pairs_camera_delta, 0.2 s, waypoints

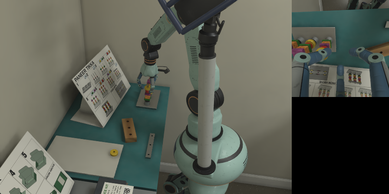R 13 -50 1487, -5 81 59, -64 42 -64, 45, tips 0 -31 147, 26 15 147, -26 15 146. Base. Camera 978, 4 -82 -58

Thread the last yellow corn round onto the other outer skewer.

position x=-13 y=+39 z=-35 rotation rx=-0.5 ry=-0.1 rz=+0.0 grip=+1 thumb thumb_x=+0 thumb_y=+0 thumb_z=+0 index index_x=+0 index_y=+0 index_z=+0 middle middle_x=+0 middle_y=+0 middle_z=+0 | base forward=+0 left=+0 turn_left=+0.0
